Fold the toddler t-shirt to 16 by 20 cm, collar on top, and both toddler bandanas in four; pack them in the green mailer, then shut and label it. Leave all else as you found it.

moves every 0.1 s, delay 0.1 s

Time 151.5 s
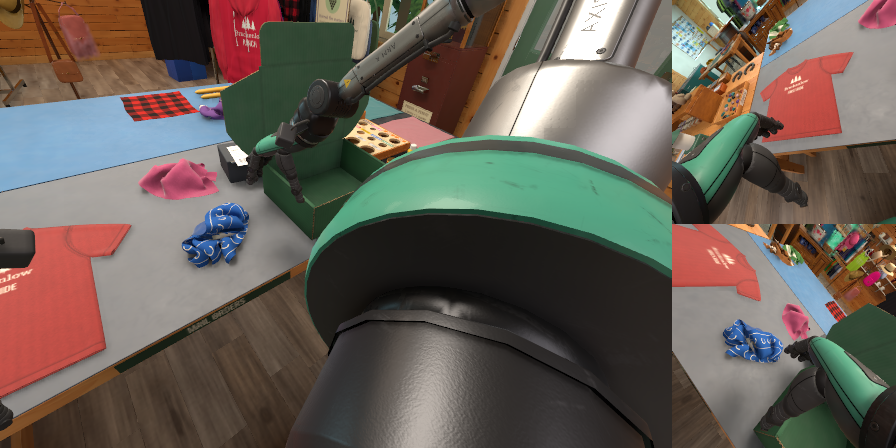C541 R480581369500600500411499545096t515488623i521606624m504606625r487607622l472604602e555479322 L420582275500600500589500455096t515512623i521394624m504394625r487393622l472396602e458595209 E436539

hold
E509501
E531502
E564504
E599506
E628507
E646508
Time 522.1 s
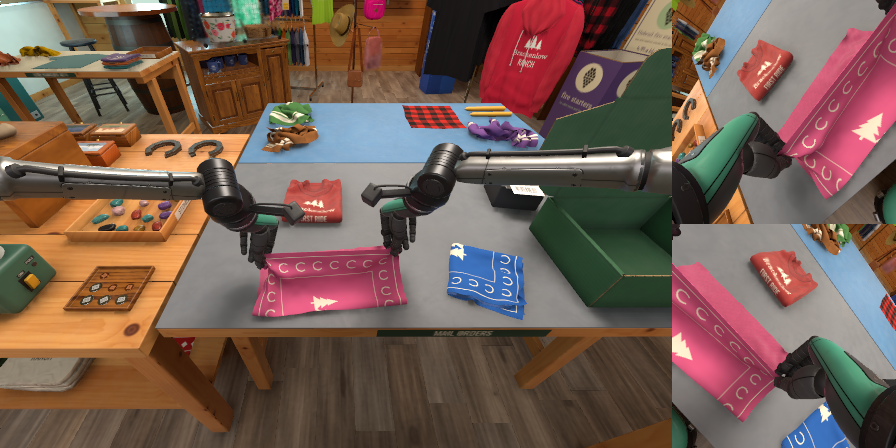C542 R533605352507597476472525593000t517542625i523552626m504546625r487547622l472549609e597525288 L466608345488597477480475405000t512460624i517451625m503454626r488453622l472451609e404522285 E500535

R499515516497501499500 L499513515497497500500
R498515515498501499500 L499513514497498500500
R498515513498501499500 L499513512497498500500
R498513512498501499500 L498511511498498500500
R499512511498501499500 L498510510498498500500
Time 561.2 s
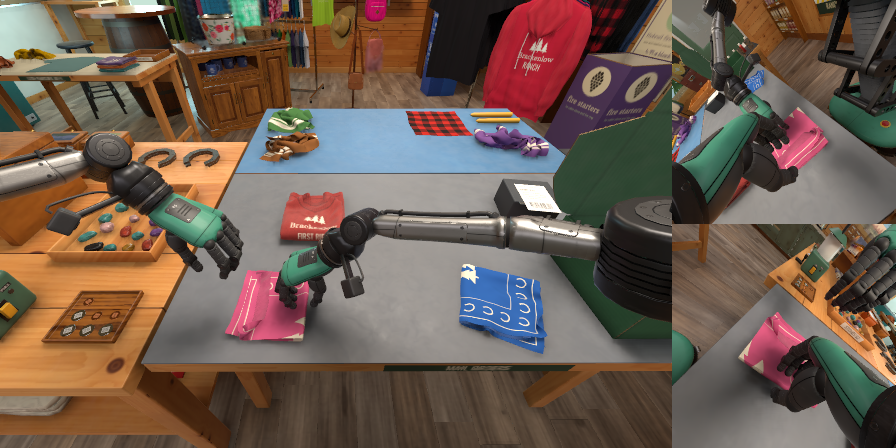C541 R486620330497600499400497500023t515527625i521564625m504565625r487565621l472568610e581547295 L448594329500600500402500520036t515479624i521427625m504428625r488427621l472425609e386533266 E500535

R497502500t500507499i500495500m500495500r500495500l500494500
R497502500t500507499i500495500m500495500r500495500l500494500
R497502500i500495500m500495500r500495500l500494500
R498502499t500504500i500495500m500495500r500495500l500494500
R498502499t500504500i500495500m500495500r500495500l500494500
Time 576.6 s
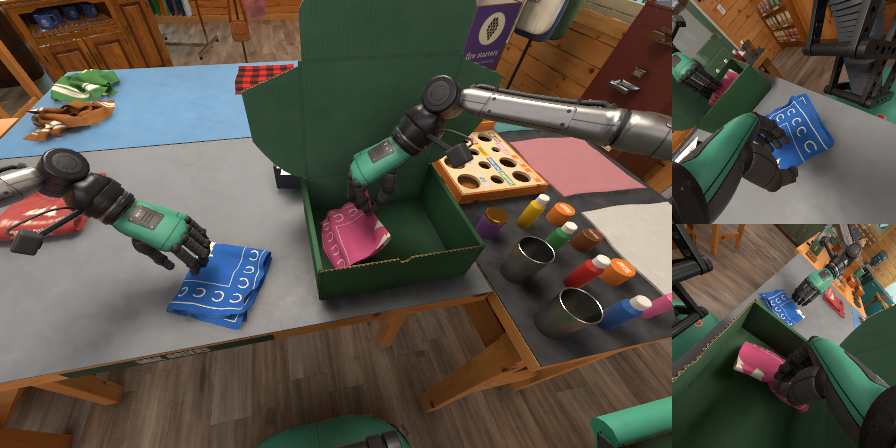C549 R524596345505600501402505482000t515536624i521550625m504550625r487547622l473549610e604533296 L434612321502600499401502514036t515479624i521427625m504428625r488427621l472425609e386538254 E489543

R518518503500500497500 L500506500
R517517503 L500505500
R517517503500500498500 L501505500
R516517503501500498500 L501506500
R515515503501500498500 L501505500
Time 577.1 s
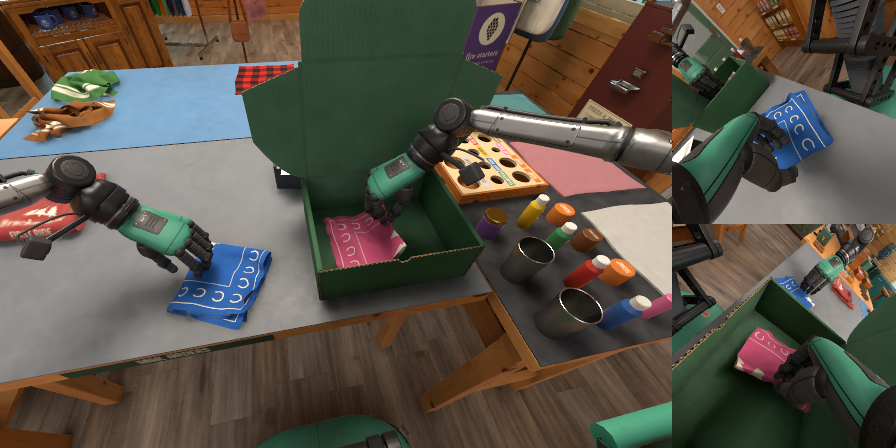C549 R533605347508600502402509482000t515536624i521550625m504550625r487547622l473549610e606535294 L434615321502600499401502514036t515479624i521427625m504428625r488427621l472425609e386539254 E489543

R514515502500500498500 L500505500
R514514502500500498500 L500504500
R512513502500500498500 L500504500
R512512503501500498500 L500504500
R510511502 L500504500
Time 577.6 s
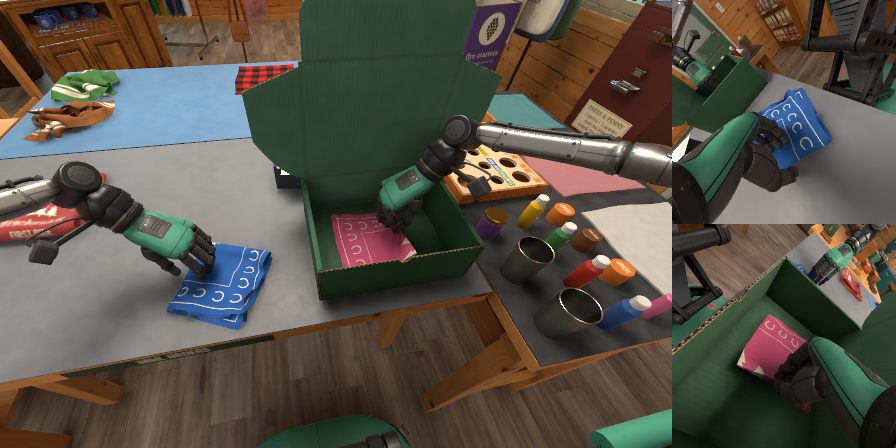C549 R540612348512599502402512482000t515536624i521550625m504550625r487547622l473549610e607538293 L434618321502600499401502514036t515479624i521427625m504428625r488427621l472425609e387540255 E489543

R509510501 L500503500
R508508501500500499500 L500502500
R506505501
L500501499
hold
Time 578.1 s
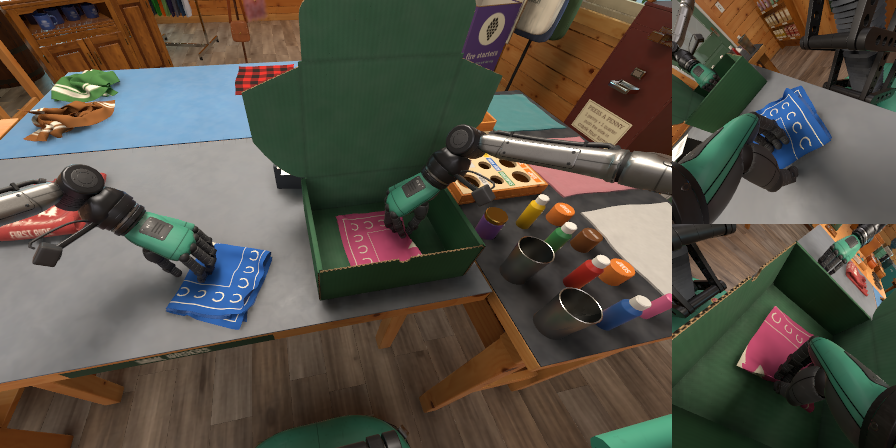C549 R544616349513599502403514482000t515536624i521550625m504550625r487547622l473549610e607539292 L434619321502600499401502514036t515479624i521427625m504428625r488427621l472425609e387541255 E489543

Li500501500m500500501
hold
Lt500499500
Rt502519493i499491496m500496498r500502500l499502500 Lt500495500i500505500m500505500r500505500l500505500
Rt501508497i500501499m500505499r500508500l498510501 L502501499
R499499500t500495500i500514501m500513500r499516500l499516500e499496502 L503501499t500496500i500505500m500505500r500505500l500505500
Rt500490500i500514500m500513500r500517500l500517500 L503501499t500496500i500505500m500505500r500505500l500505500
Rt500487501i500515500m500513501 L503501499t500496500i500504500m500505500r500505500l500505500
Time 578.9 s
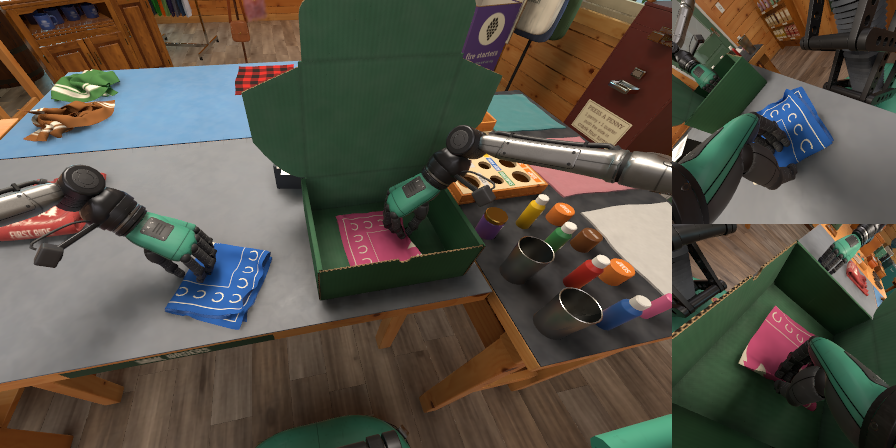C549 R543616349513599502403514482007t515536624i521558626m504559625r487558622l471561610e607537293 L435619321502600499401502514026t515474624i521433625m504434625r488432621l472430609e387541255 E489543

R499500500t500493500i500507499m500507500r501506500l501506499 L503501499t500496500i500505500m500505500r500505500l501505500
Ri500503500m500503500 L503501499t500496500i500505500m500505500r500505500l501505500
L503501499t500496500i500505500m500505500r500505500l500505500
R499495499r500501500 L503501499t500496500i500505500m500505500r500505500l500505500
R498488499 L503501499t500495500i500505500m500505500r500505500l500505500
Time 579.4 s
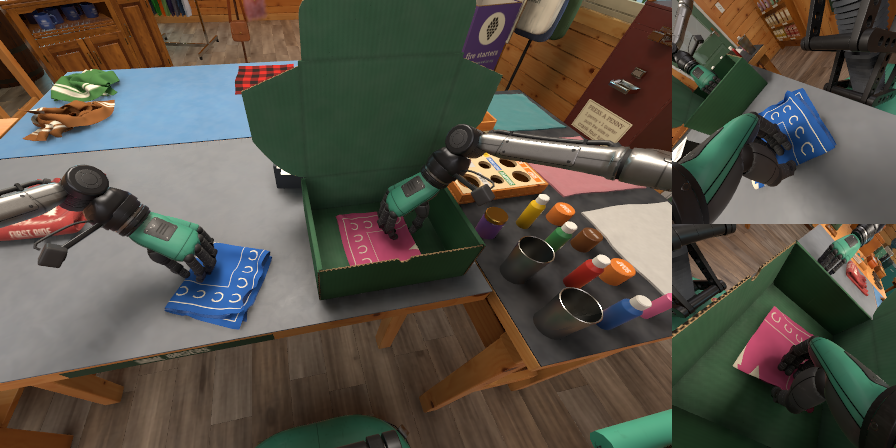C549 R543616348513599502403514482026t515526624i521568625m504568625r488567622l473570609e607537293 L437618321502600499401502514014t515470625i521440625m504441625r488441622l472439609e387541255 E489543

R498479500 L504501499t500494500i500506500m500505500r500505500l500505500
R499474500 L504502499i500506500m500505500r500505500l500505500
R500470500 L503502500t500497499i500507499m500506500r500505500l500505500
R501467501500500501500 Li500507499m500505500r500505500l500505500
R501465500499500503500 Li500507499m500506500r500505500l500505500
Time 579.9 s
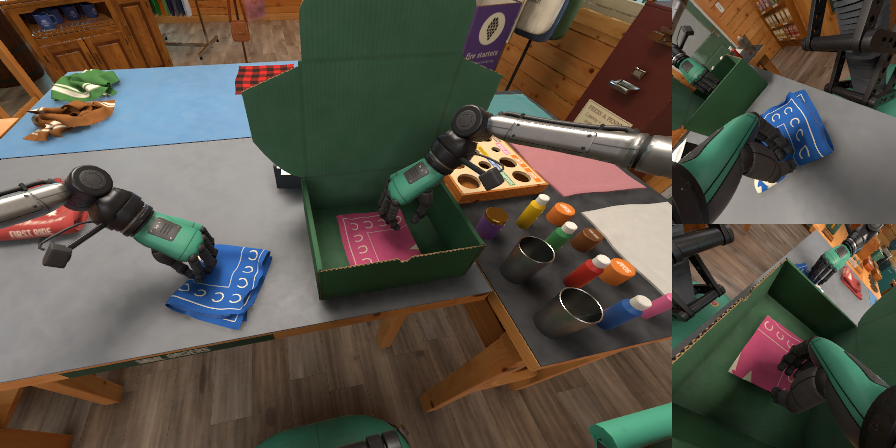C549 R543604348513599503403514482027t515526624i521568625m504568625r488568622l473570609e609534291 L438618321502600499401502514005t514468625i521448626m504448626r488448622l472447609e387541256 E489543

R502464500499501505500 Lt501492498i500502499m500501499r500504500
R503466499498502507500e508491492 Lt502483496i499504498m500502498
R504468499498502507500 Lt502477493i499507497m501503498
R504472499499502506500 Lt502479492i499508496m501504498
R504476500499501504500 Li499508497
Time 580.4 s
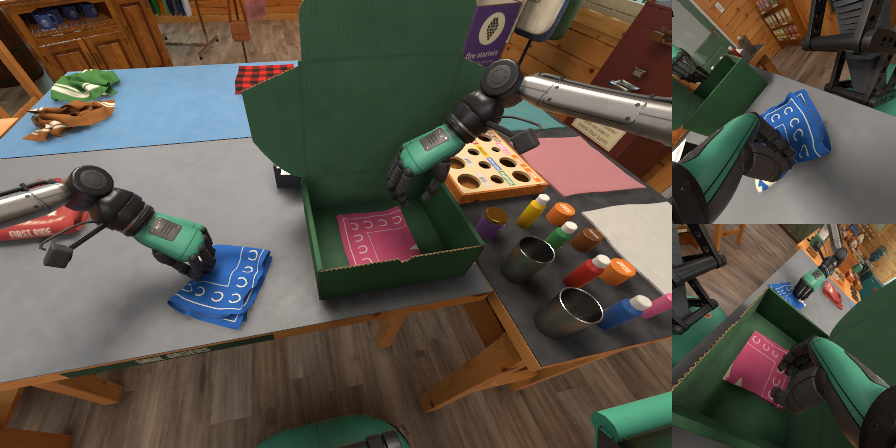C549 R544587348503600501401504484027t515526624i521568625m504568625r488568622l473570609e613530287 L438618321502600499401502514000t515459623i521452624m504451625r488453622l472451609e387541256 E489543

R503483500499501503500 Lt502485494m500504498
R502492500
hold
Li500511495
Lt504485494
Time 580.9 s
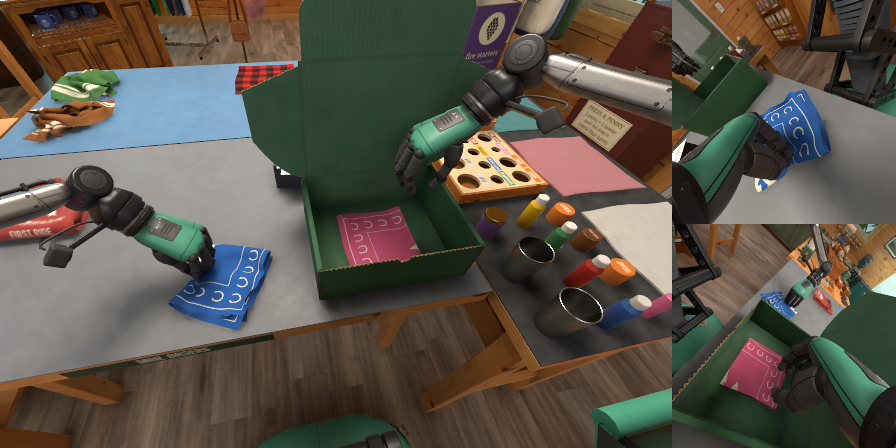C549 R545581348500600500401500485027t515526624i521568625m504568625r488568622l473570609e614529286 L438618321502600499401502514000t514457622i521451625m504453624r488453622l472451609e387541256 E489543

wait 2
Li497509496
R501498500 L500501499
R505493500500502500500 L500498499
R511486499500505500500 L500495499i498510496
R517481499500507500500 L501491500e499493500
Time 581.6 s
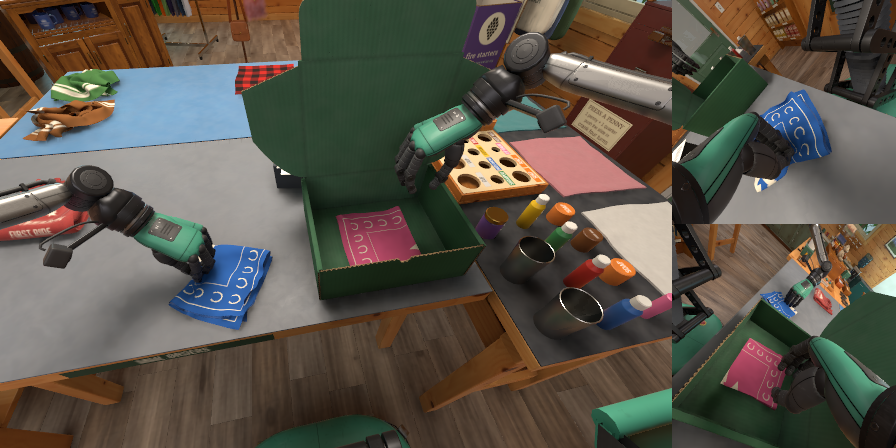C549 R547579347500600500401500488027t515526624i521568625m504568625r488568622l473570609e615529284 L438618320502600499401502514000t514455622i522450625m504453624r488453622l472451609e387541255 E489543

R521479498500508500500 L501489500m500504498
R523477498500509500500 L501487500i498512495
R526478498500510500500 L502486499
R529479498500511500500 L502485500
R531481497500512500500 L502485499i499511495m501502498r500496500l500496500
